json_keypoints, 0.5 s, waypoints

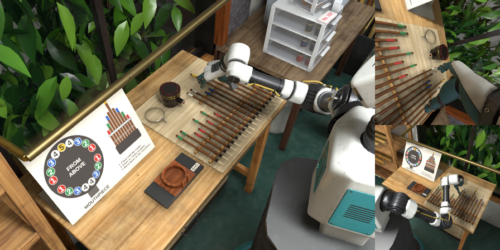R 455 -491 161, -9 -42 -90, 97 19 -18, 96, tips 15 -12 123, 23 106 124, 6 106 125, -10 40 66, -21 39 60. Base. Camera 217 534 1136, 22 -61 -76, -94 -33 0
{"arm": {"points": [465.5, -440.0, 269.4, 399.1, -501.6, 171.6, 511.1, -479.7, 150.6], "thumb": [15.0, -12.3, 123.0], "index": [23.2, 105.5, 124.3], "middle": [6.1, 106.3, 125.3], "ring": [-10.2, 39.8, 66.2], "little": [-21.1, 38.9, 60.1]}, "base": [0.0, 0.0, 0.000]}

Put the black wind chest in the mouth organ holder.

{"arm": {"points": [465.9, -440.3, 269.0, 399.6, -501.9, 171.2, 511.5, -479.9, 150.2], "thumb": [14.9, -12.0, 123.1], "index": [22.6, 105.6, 124.3], "middle": [5.4, 106.3, 125.3], "ring": [-10.3, 40.1, 66.1], "little": [-21.5, 39.1, 60.7]}, "base": [-8.6, -55.0, 0.218]}
